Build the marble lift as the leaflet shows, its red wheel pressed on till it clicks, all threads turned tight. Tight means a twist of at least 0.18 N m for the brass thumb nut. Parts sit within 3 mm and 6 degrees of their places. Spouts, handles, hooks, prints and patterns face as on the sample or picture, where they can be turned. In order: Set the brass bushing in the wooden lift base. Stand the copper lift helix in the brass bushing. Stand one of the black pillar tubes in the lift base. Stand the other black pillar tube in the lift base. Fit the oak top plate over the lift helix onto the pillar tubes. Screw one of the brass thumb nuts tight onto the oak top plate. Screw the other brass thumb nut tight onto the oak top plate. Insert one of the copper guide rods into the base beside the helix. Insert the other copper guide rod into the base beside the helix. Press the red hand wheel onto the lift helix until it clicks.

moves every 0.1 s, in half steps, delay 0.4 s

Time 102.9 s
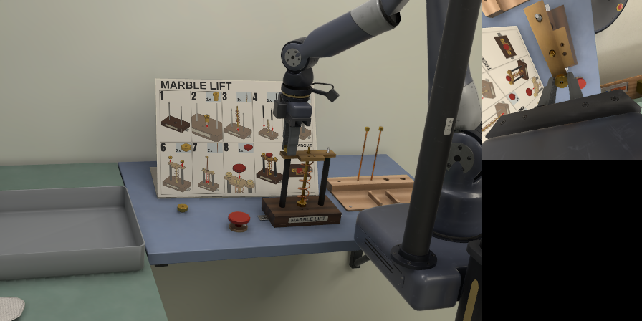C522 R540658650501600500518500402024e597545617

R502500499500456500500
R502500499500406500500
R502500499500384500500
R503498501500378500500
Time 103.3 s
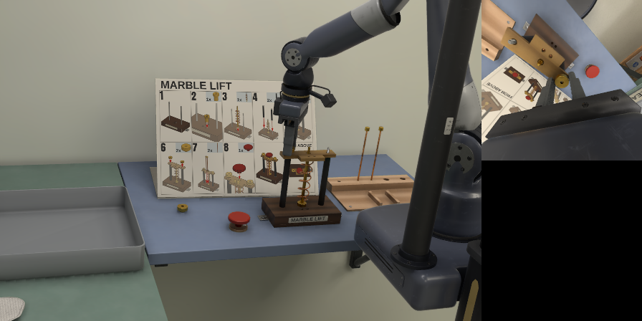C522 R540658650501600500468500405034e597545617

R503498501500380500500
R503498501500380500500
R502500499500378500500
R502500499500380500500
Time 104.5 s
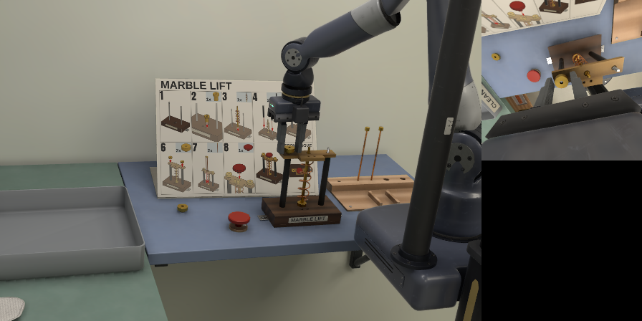C522 R540658650501600501577499564034e597545617

R503498501500380500500
R503500501500380500500
R502500499500378500500
R502498499500380500500
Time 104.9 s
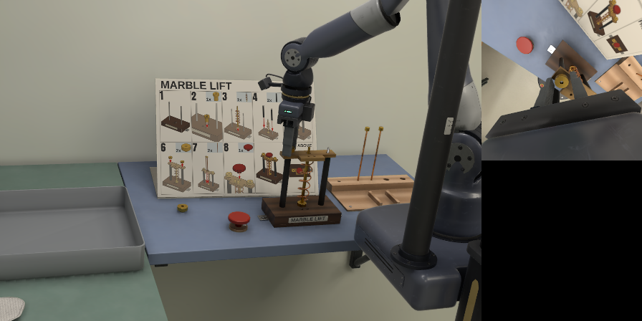C522 R540658650501600501509499600034e596545617

R502498499500380500500
R503498501500378500500
R503500501500380500500
R503500501500390500500
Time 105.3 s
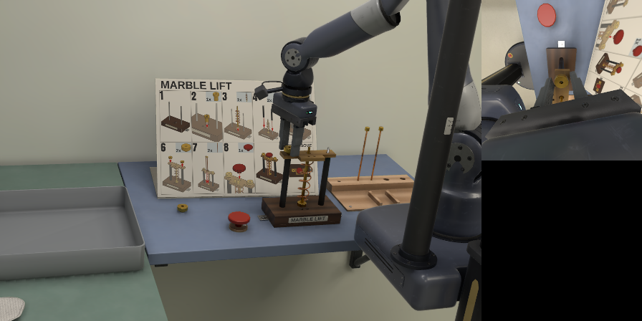C522 R540658650501600501428500569034e597545617

R502498499500430500500
R502498499500472500500
hold
hold
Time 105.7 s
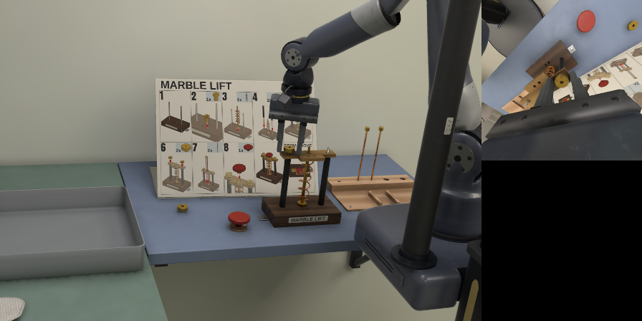C522 R540658650501600501402501479034e597545617

R503498501500502500485
R503498501500512500500
R503500501500554500500
R503500501500596500500
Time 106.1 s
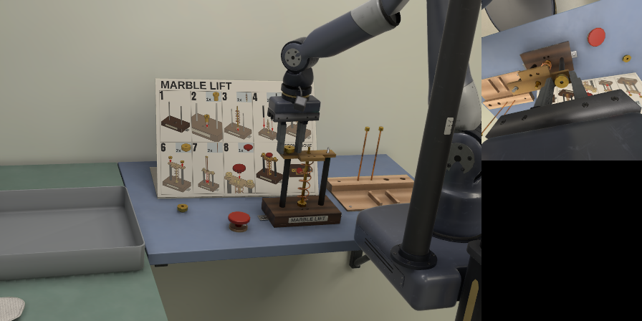C522 R540658650501600501406501466034e597545617

R503500501501616502500
R503500501501620502493
R503500501500620500504
R503500501500622500500
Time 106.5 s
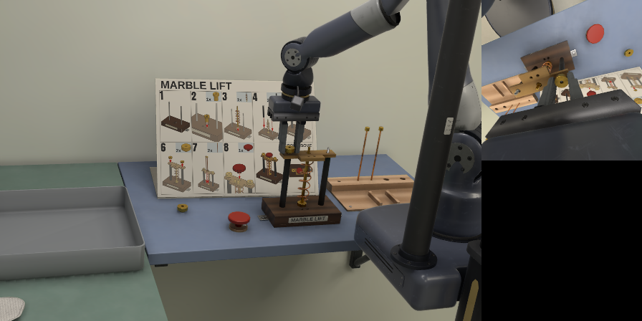C522 R540658650501600501400501493024e596545617

R503500501500620500500
R503500501501620502500
R503500501501620502500
R501500502500620500500
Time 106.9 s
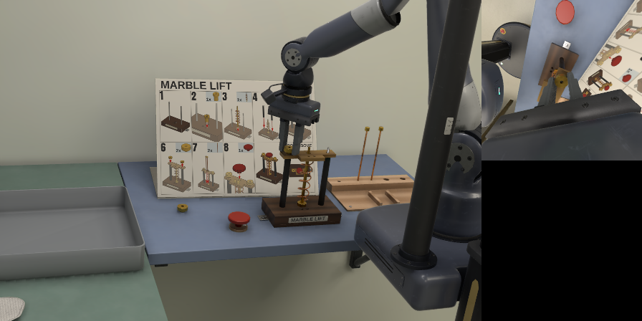C522 R540658650501600501440500580024e597545617

R501500502500620500500
R501500502500622500500
R501500502500620500500
R501500502500616500500
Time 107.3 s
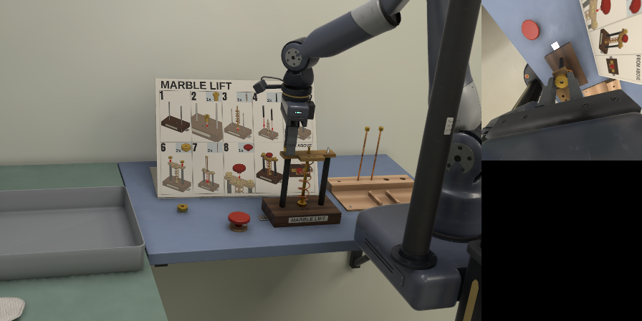C522 R540658650501600501514499599024e597545617

R501500502500588500500
R501500502502558499500
R503500501502544499500
R503500501500540500500
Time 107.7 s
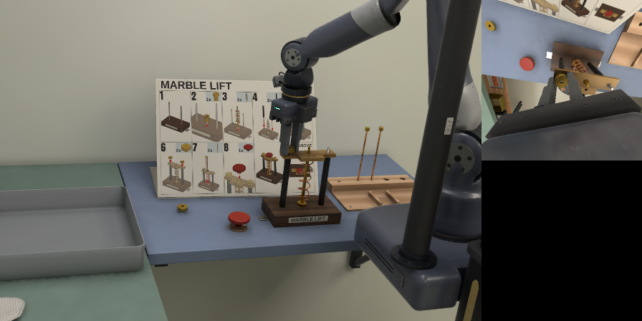C522 R540658650501600500586499551024e596545617

R503500501500538500500
R503500501500544500500
R503500501500574500500
R503500501500602500500
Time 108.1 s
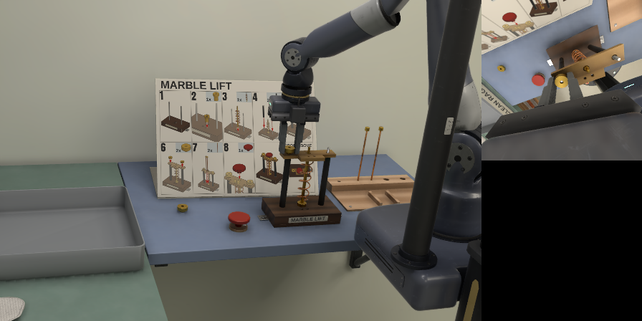C522 R540658650501600500600499505024e596545617

R503500501500616500500
R503500501500622500500
R503500501500620500500
R503500501500614500510
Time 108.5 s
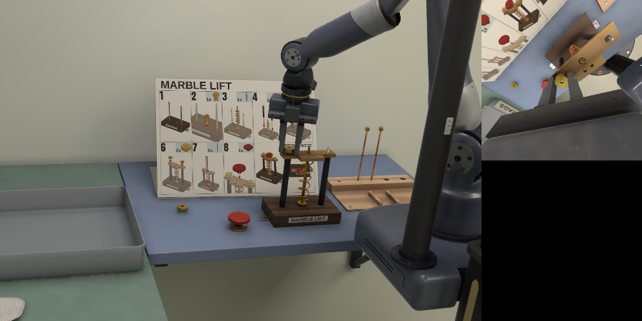C522 R540658650501600500589500454024e596545617

R503500501500570500500
R503500501500520500500
R503498501500456500500
R502498499500406500500
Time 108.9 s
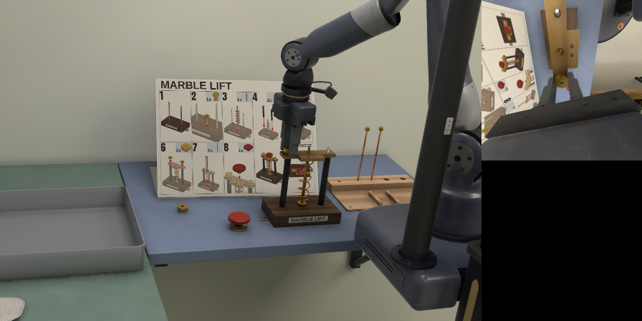C522 R540658650500600500531500405024e597545617

R502498499500384500500
R502500499500382500500
R501500502500378500500
R503498501500378500500
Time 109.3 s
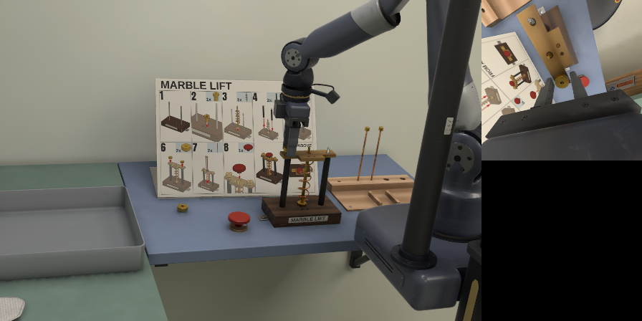C522 R540658650501600500533500406034e596545617

R503498501500378500500
R502498499500380500500
R502500499500380500500
R503500501500380500500
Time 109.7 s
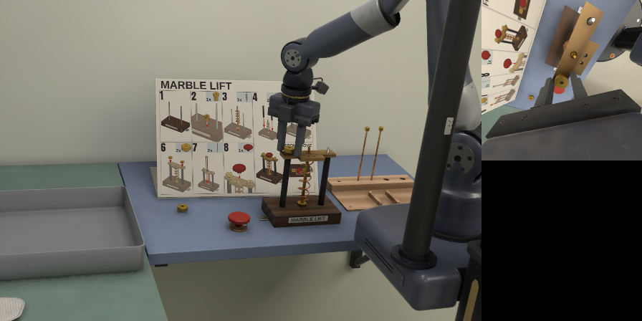C522 R540658650501600501597499477034e596545617

R503498501500382500500
R502498499500382500500
R502498499500380500500
R503500501500380500500
